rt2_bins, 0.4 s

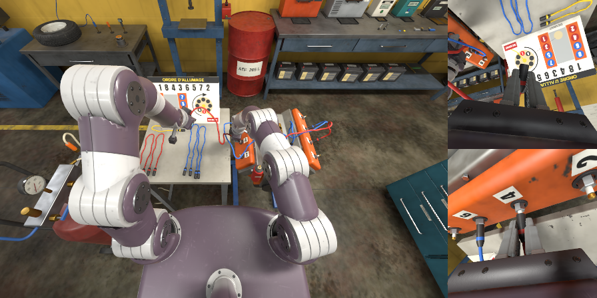R 607 -75 929, 24 -1 -97, -94 24 -23, 15. L 534 162 1180, 67 -4 -74, 40 86 31, 14. Base. Head 0 57. Camera 13 2 1743, 54 0 -84, 0 -100 0

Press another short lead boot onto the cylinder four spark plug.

0 128 122 122 128 128 128 255 128 129 128 128 128 128 254 128 128 128 128 128
